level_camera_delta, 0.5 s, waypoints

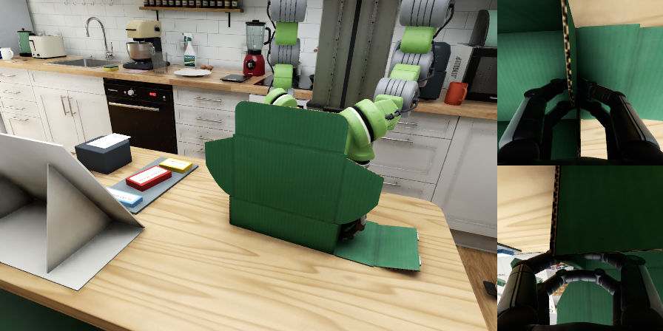R -1 381 663, -37 65 -66, 87 -1 -50, 5, tips 17 -11 129, 18 10 129, -18 6 128, -18 -5 129. L 221 431 564, 0 100 -1, 88 0 -47, 0, tips 18 0 144, 18 -14 145, -18 -8 144, -18 6 143. Base. Camera 1309, 1 44 90, 100 -3 0

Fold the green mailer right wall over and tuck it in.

R500520502502501499495t501517489i500474483m500478483r500522483 L500502500500500500500t500489494i500513495m500513494r500485492 B500501500
